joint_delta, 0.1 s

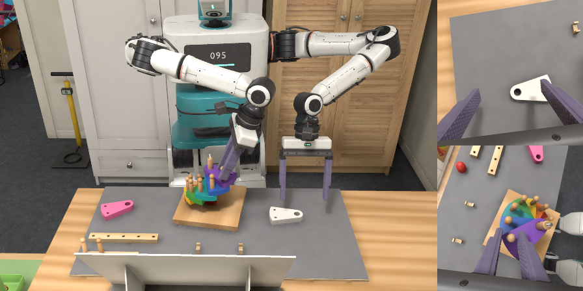R joints 109 -6 -110 66 -67 100 -24, 455 -14 986, -8 -35 -93, -100 0 9, 27. L joints 112 49 -124 119 -105 59 67, 476 212 900, 33 -4 -94, -12 -99 0, 108. Torso joints 361. Base. Camera 1426 -102 1681, -84 7 -53, 9 100 -1

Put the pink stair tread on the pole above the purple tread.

R501501501502500500501500 B500500500
